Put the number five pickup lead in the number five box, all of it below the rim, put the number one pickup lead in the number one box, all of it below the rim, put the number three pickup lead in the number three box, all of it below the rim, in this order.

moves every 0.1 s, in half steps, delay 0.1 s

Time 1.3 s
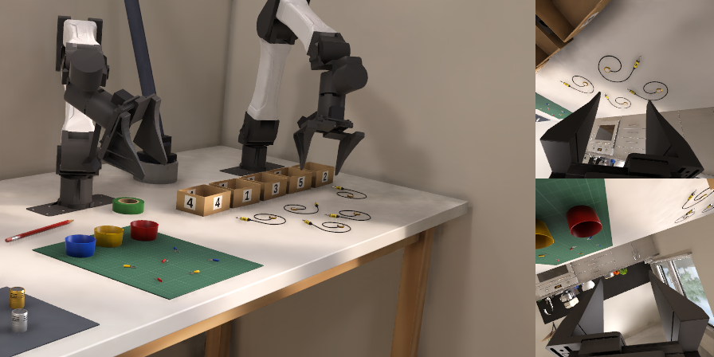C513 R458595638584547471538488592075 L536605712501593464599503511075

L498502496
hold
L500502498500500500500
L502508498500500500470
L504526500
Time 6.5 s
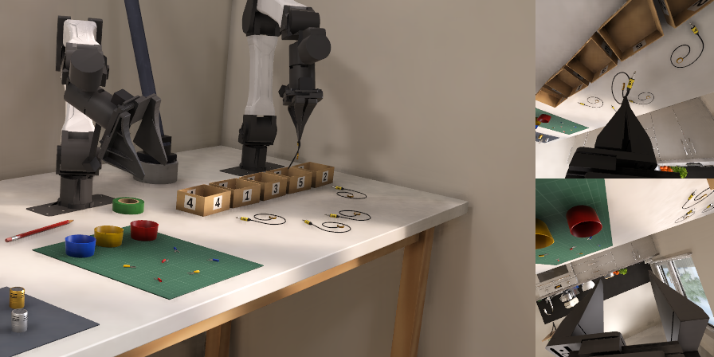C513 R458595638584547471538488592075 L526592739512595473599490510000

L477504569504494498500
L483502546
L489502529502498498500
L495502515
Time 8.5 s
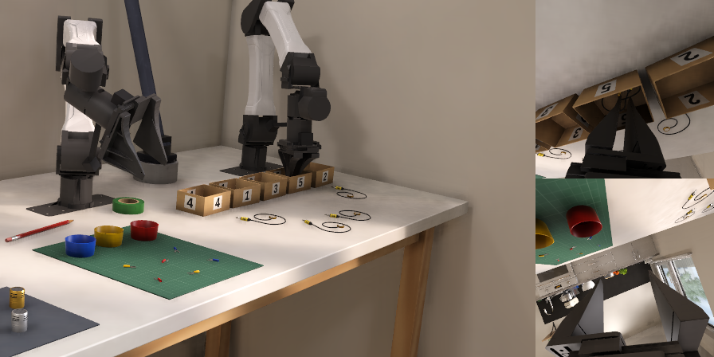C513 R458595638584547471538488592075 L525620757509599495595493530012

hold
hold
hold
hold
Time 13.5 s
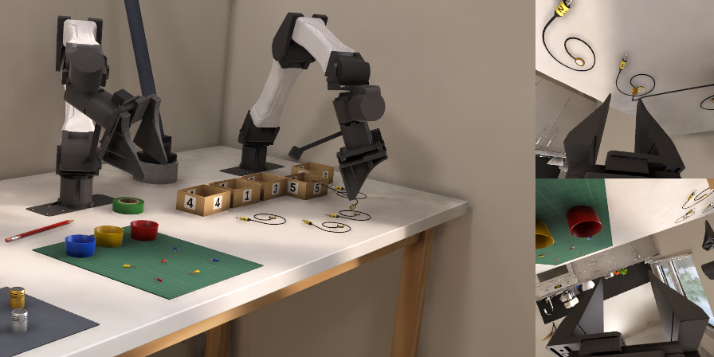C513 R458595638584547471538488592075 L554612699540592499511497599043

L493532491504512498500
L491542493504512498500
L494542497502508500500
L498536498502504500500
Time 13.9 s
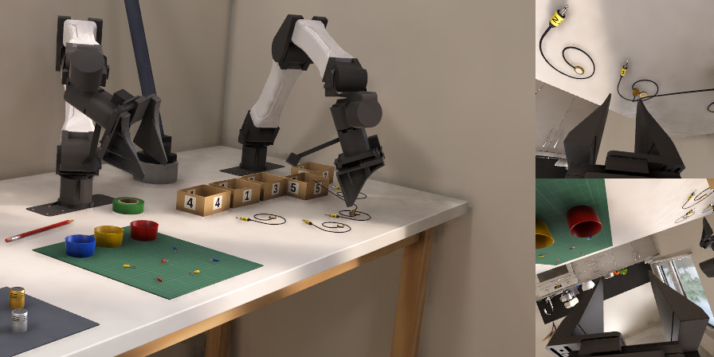C513 R458595638584547471538488592075 L553617698541591498517495598043

L498530498
L500528500
L498526500
L500522502
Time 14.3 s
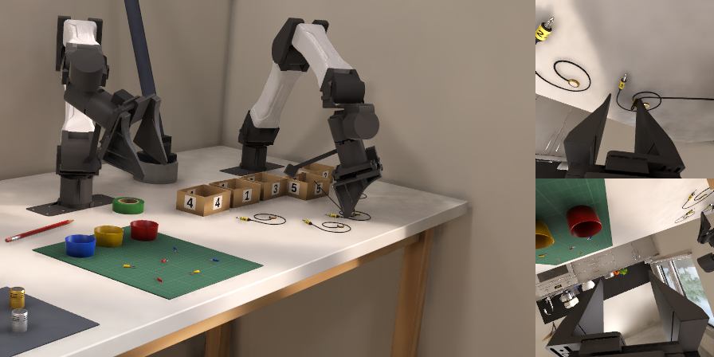C513 R458595638584547471538488592075 L553622698541591497518495598043

L498520502502500500460
L496520500502502500460
L498520502500500502460
hold
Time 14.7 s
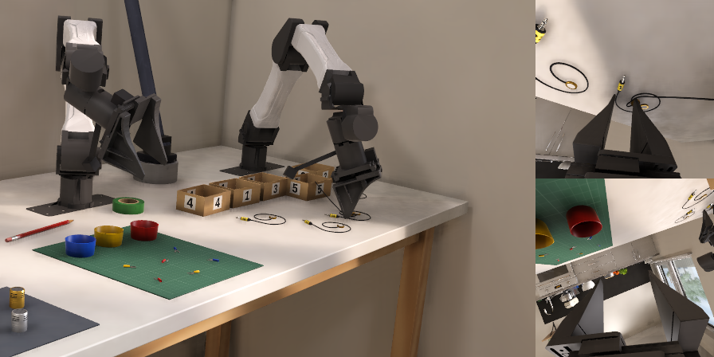C513 R458595638584547471538488592075 L553622699542591498519493598019

hold
hold
L496512502
L496494502
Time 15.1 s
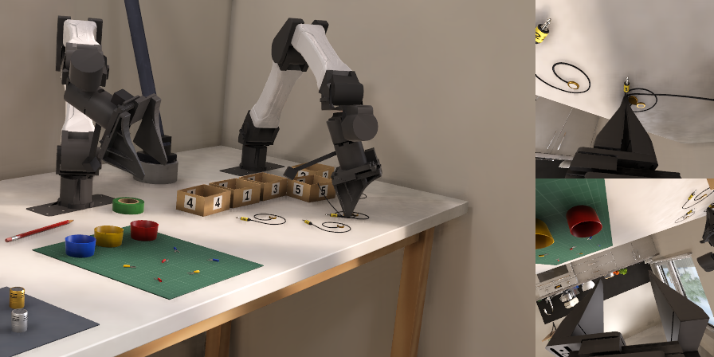C513 R458595638584547471538488592075 L553622698542591496519495598000

L496476502
L498458500
L497454494
L497462494
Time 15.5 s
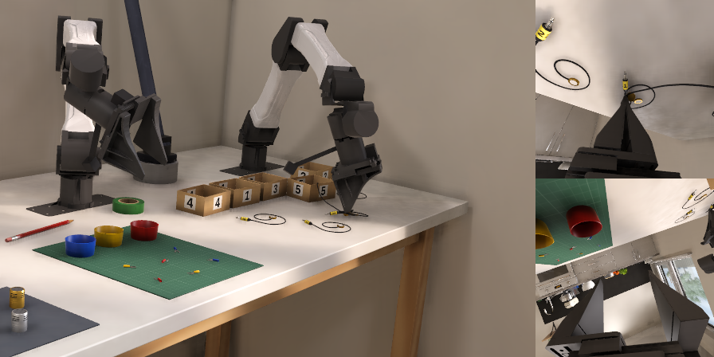C513 R458595638584547471538488592075 L553619699541591498519493598000

L500474496
hold
hold
hold
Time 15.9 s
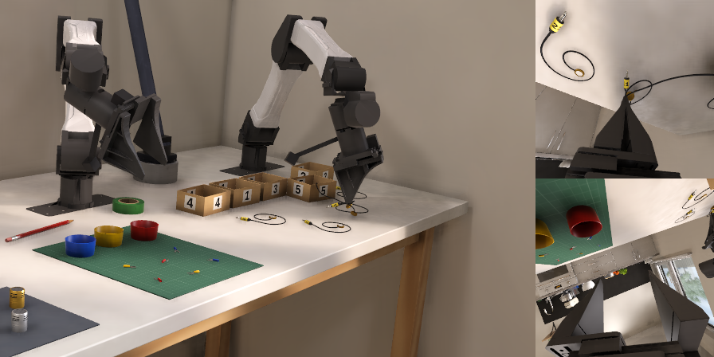C513 R458595638584547471538488592075 L553615698541591498519493598000

hold
hold
hold
hold
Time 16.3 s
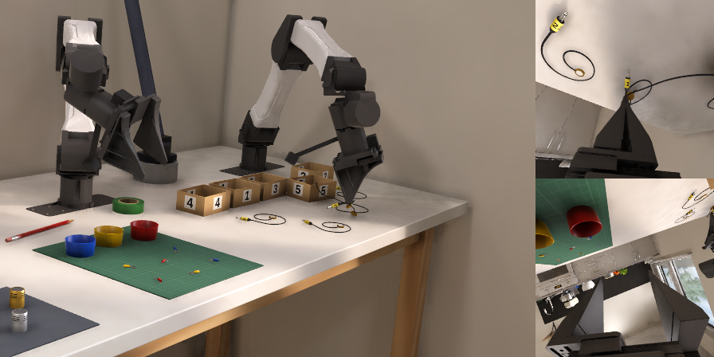C513 R458595638584547471538488592075 L553615698541591498519493598000

hold
hold
hold
hold
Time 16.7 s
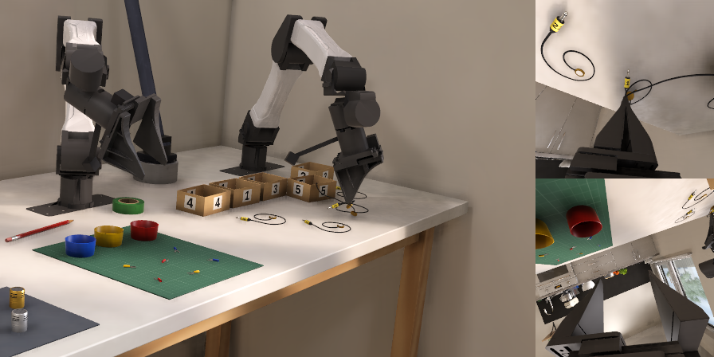C513 R458595638584547471538488592075 L553615698541591498519493598000

hold
hold
hold
L500502498
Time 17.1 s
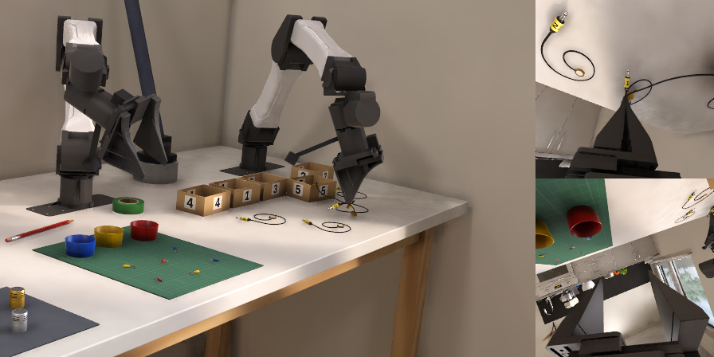C513 R458595638584547471538488592075 L553615698541591498519493598000

L500512498
L496524498
L496530498
L500530500
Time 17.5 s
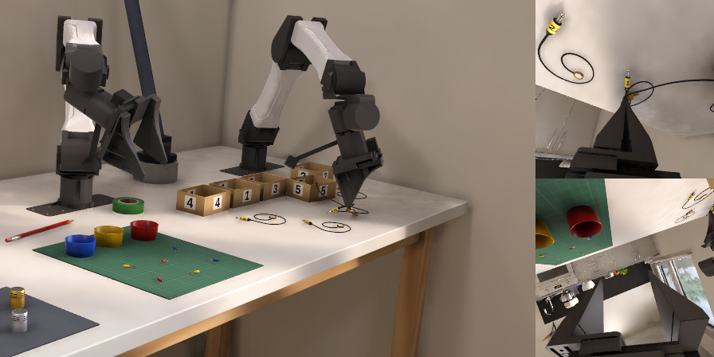C513 R458595638584547471538488592075 L553617698541591498519494598000

L500526500500500502540
L496520498500500502540
L496514500502500502537
hold
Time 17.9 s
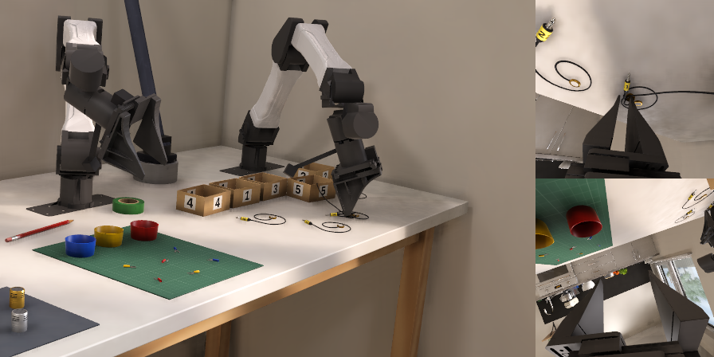C513 R458595638584547471538488592075 L553621698541591497519495598027

L500504504
L498490502
L496476500
L500456504
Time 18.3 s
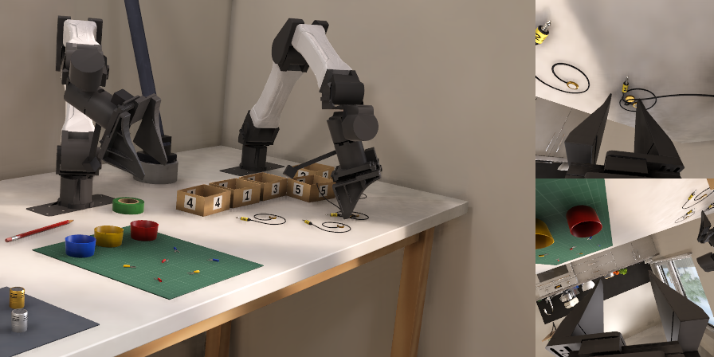C513 R458595638584547471538488592075 L553622698541591498519494598042

L502442504
L500442500
L500452500
L500468500
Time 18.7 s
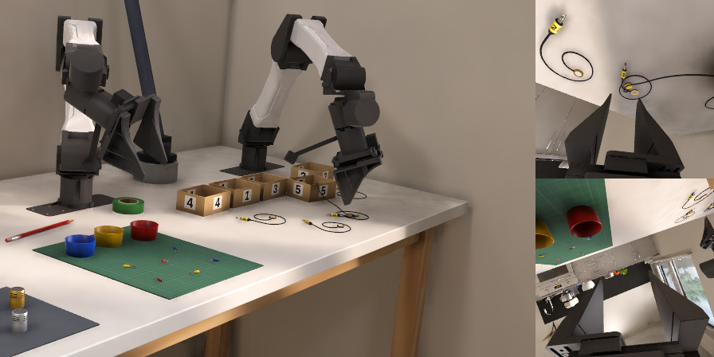C513 R458595638584547471538488592075 L553613699540591499519493598042

L500480500498500500500
L500488500
hold
hold
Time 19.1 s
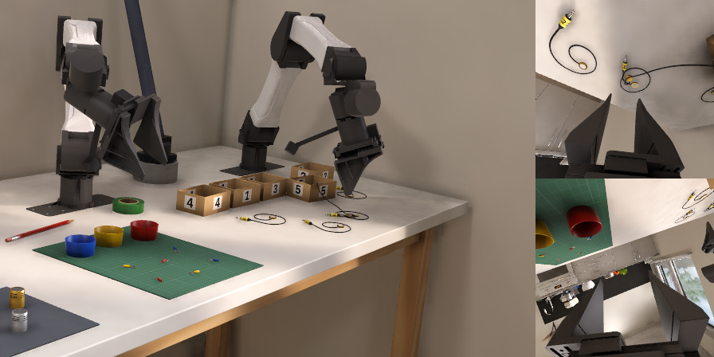C513 R458595638584547471538488592075 L553609699541591498518494598042

hold
L498496500500510502500
L498498502500520502495
L498502502500530502500
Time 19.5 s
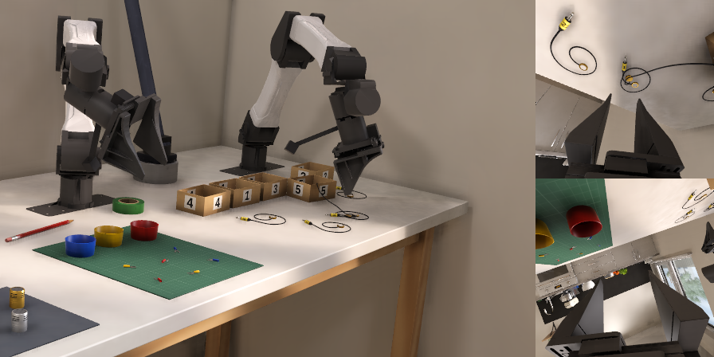C513 R458595638584547471538488592075 L553609699540592497523494597042

L498504502502536504497
L498504502502540504500
L498504502502540504496
L496504504502540504500
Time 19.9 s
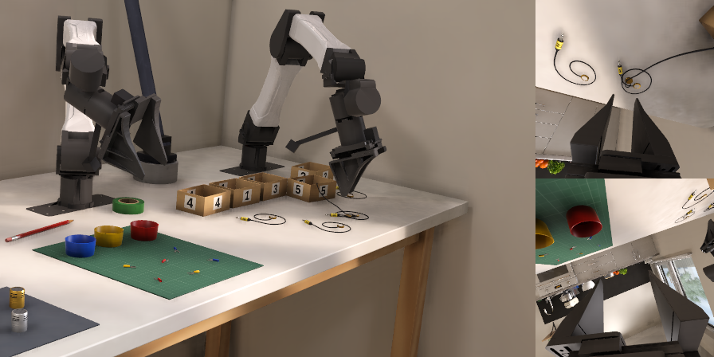C513 R458595638584547471538488592075 L552611700536593489546493589030

L496504502502540504497
L496504502502540504500
L496506502500540504497
L496506502500540504500
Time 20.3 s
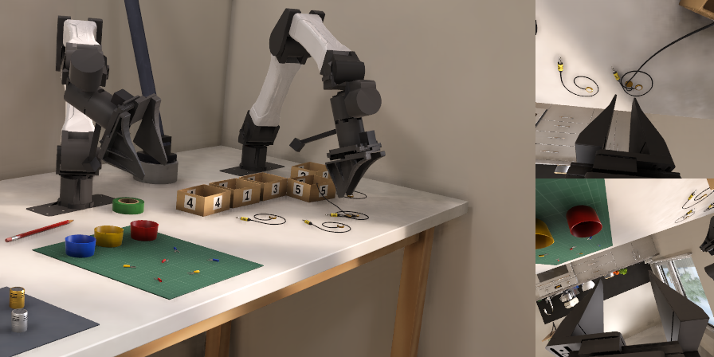C513 R458595638584547471538488592075 L551612700529594482568492573024

L498504504502540504500
L498502502502534504500
L498502502500524502500
L498500500500512502500
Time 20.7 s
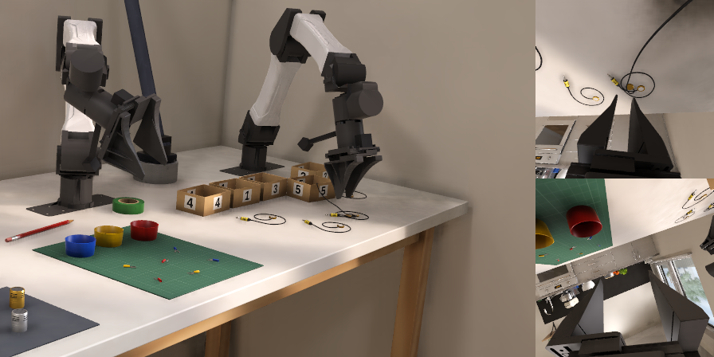C513 R458595638584547471538488592075 L551614701522595477584494554024

L500500500500506500497
L502498500500502500497
L504500502500500500497
L500500500500500500497
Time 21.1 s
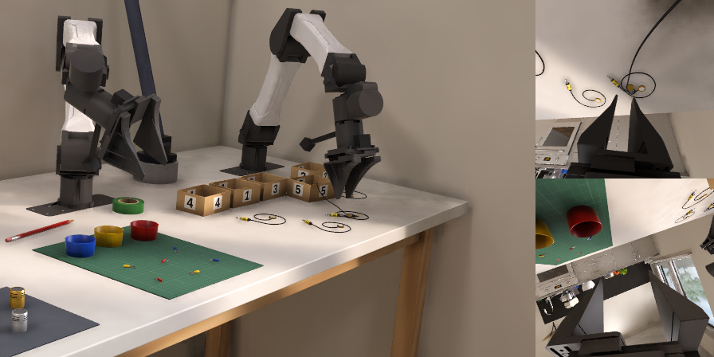C513 R458595638584547471538488592075 L550614701521595477586494550024

L500500500500500500497
hold
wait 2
L501514506500496502497
L501530510500492504500
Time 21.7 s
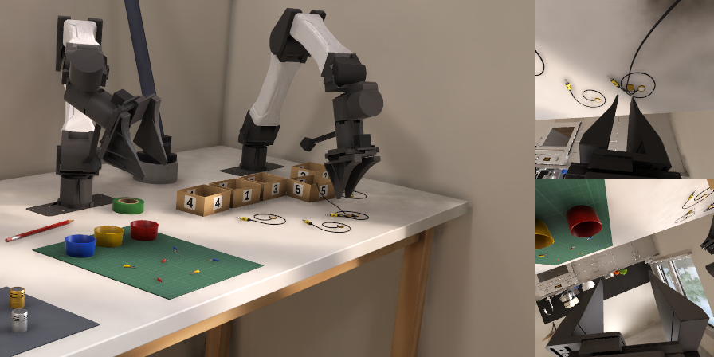C513 R458595638584547471538488592075 L550614701521595477586494550021

L499536510
L500532504
L500524500
L500518502
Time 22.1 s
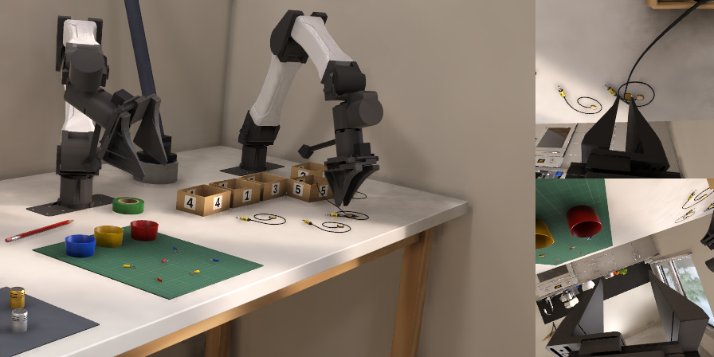C513 R458595638584547471538488592075 L550619702520595477585495553018

L502512504
hold
hold
L500504502502500502482
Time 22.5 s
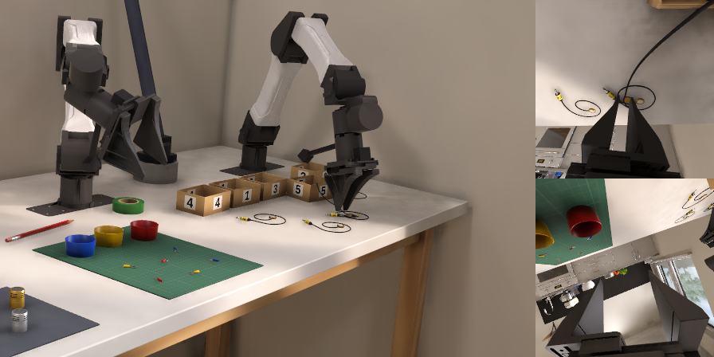C513 R458595638584547471538488592075 L550621702520595477585495553018

hold
L500504500
hold
L502500500
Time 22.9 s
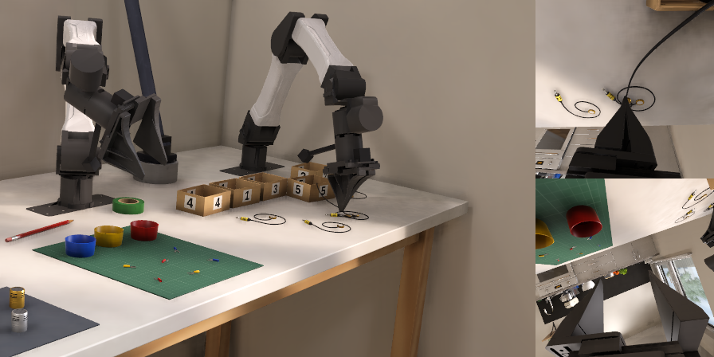C513 R458595638584547471538488592075 L550621702520596478585495553000

L502486500
L502470502
L500452500
L502442500
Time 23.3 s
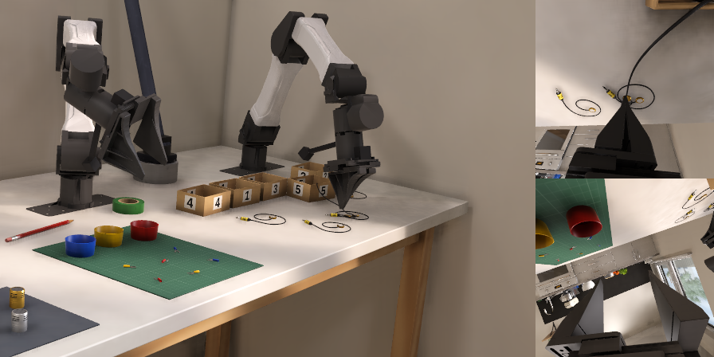C513 R458595638584547471538488592075 L550620702520596478585495553000

L502448498
L500462498
L500480500
hold
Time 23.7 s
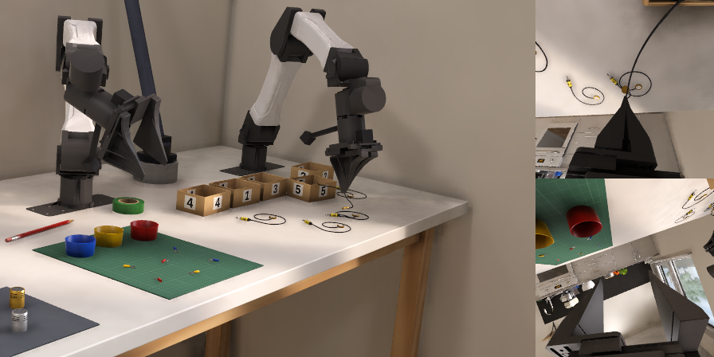C513 R458595638584547471538488592075 L550610702520596479585494553000

hold
L500492498
hold
hold
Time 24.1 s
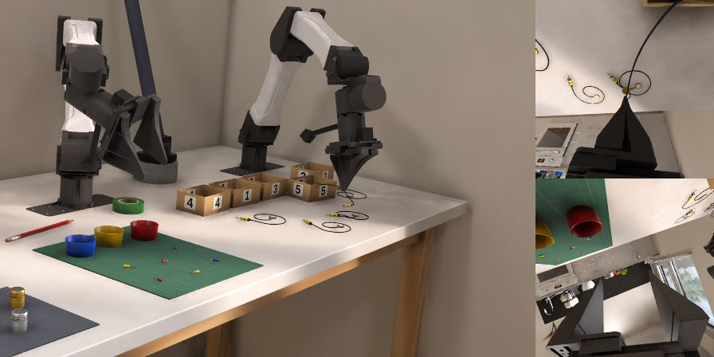C513 R458595638584547471538488592075 L550610702519596479585494553000

hold
hold
hold
hold
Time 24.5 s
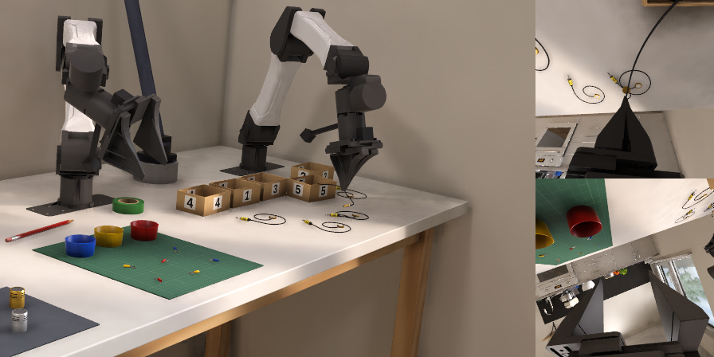C513 R458595638584547471538488592075 L550610702520596479585494553000

L501474506
L502454516498504498500
L499434528496506498500
L496426539496508500500
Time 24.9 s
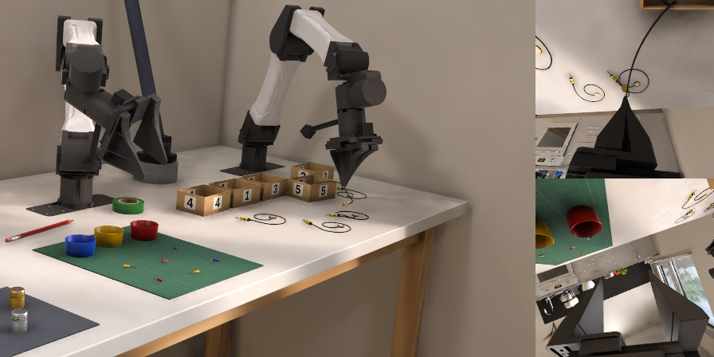C513 R458595638584547471538488592075 L550606704520596479585494552000

L491430551498514500500
L484440562500520498500
L479448573502522498500
L478454577502522500500
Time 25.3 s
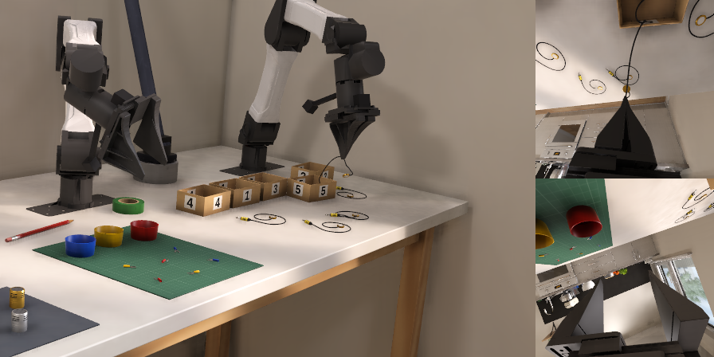C513 R458595638584547471538488592075 L549593713518595475589494544000

L478460579502526500500
L476468575502530500500
L471482565502534498500
L467498554502536498500
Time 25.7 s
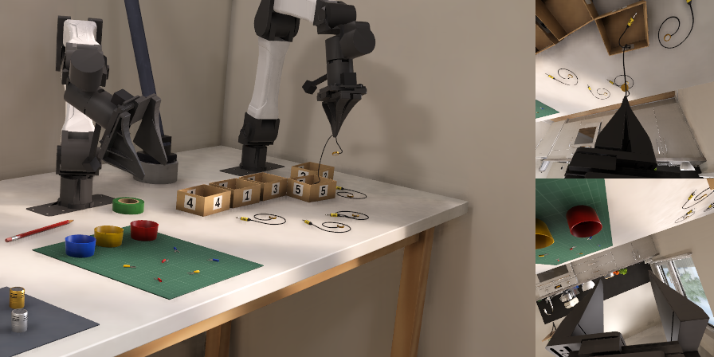C513 R458595638584547471538488592075 L545585728515595473596493528000

L467512548502538498500
L468518538502536496500
L473518527502532496500
L480512516502524498500
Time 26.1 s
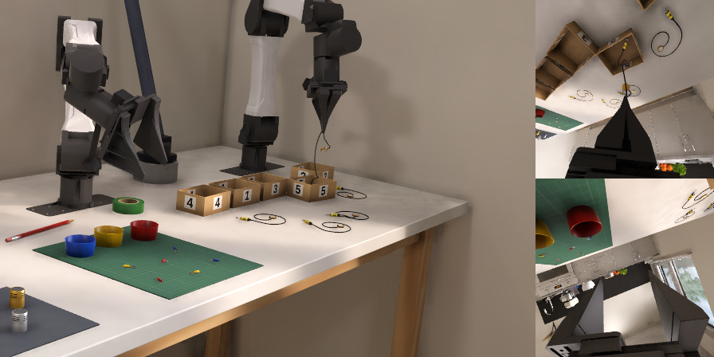C513 R458595638584547471538488592075 L539587737510595472599491504000

L489508509500514500500
hold
L496500500
hold
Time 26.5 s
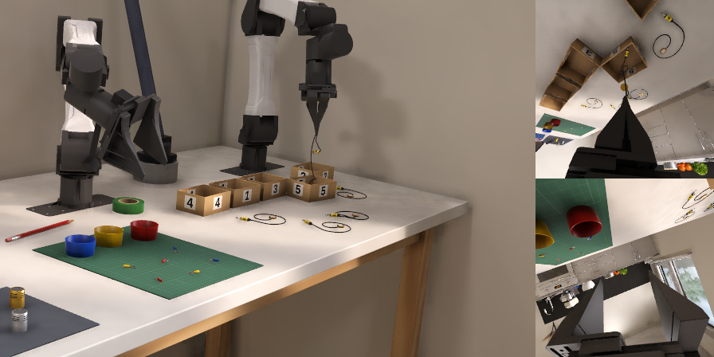C513 R458595638584547471538488592075 L536589739508596471599490493000

hold
hold
hold
hold
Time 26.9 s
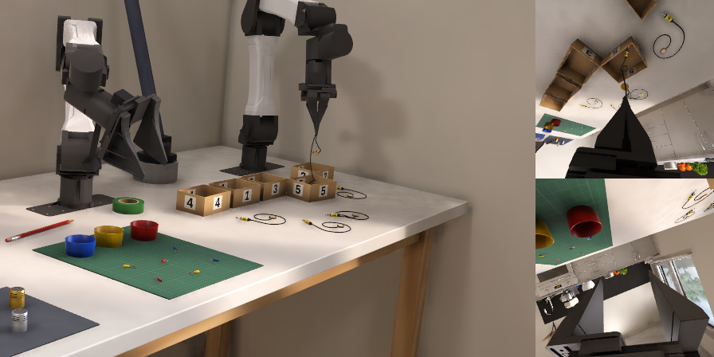C513 R458595638584547471538488592075 L536589739508596472599490493000

hold
hold
hold
hold
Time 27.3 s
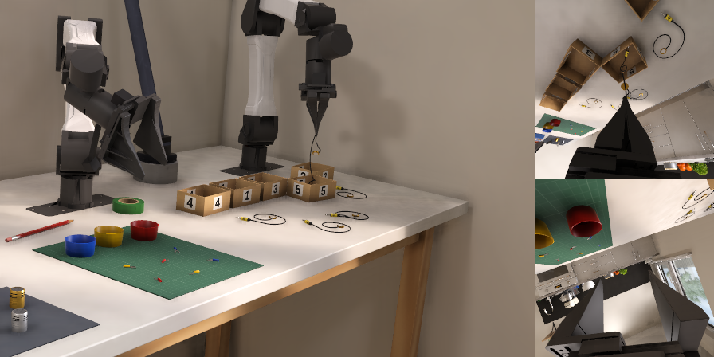C513 R458595638584547471538488592075 L536589739508596472599490493000

hold
hold
hold
hold
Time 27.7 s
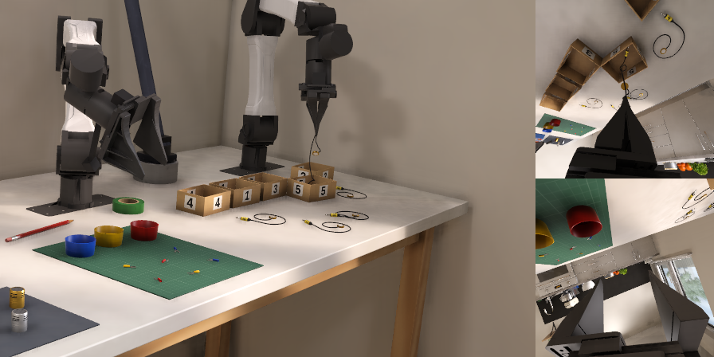C513 R458595638584547471538488592075 L536589739508596472599490493000

hold
hold
hold
hold
